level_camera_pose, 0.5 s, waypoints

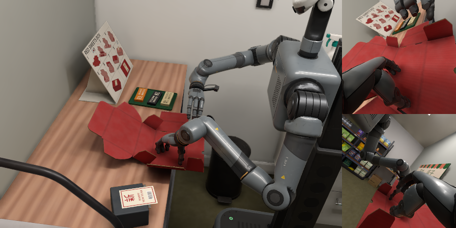R 157 820 1178, -9 78 -62, -11 -63 -77, 51, tips 17 12 124, 27 80 125, 6 80 124, -16 80 121. L 61 914 1045, -2 100 0, 63 1 -77, 78, tips 16 1 123, 28 -93 125, 6 -95 124, -17 -95 121. Base. Camera 931, 3 56 82, 100 -6 0
R539705545491578438489437423051t500500500i500500500m500500500r500500500 L515728511498600500563501423078t500500500i500500500m500500500r500500500 B500500500

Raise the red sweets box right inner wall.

R535706573491578437489437423051t500501500 L515733511500600498563498422079i500499500m500500501r500501500
